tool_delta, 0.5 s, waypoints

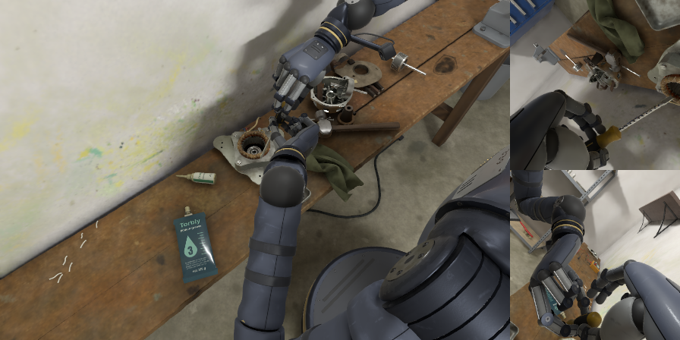R 51 527 477, -42 87 -26, -55 -47 -69, 34, tips 15 22 124, 24 71 125, 6 72 126, -10 40 66, -22 39 59. L 36 567 470, -39 13 91, -85 -44 -30, 16, tips 14 -30 124, 24 -61 126, 7 -62 125, -10 -41 61, -22 -41 55. Base. Camera 783, -3 85 53, 100 3 0

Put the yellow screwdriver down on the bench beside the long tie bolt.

R519448434500500515500t500500500i500500500m500500500r500500500l500500499 L500477536500536480486t500495499i499502499m500503499r500501500l500500500 B500500500
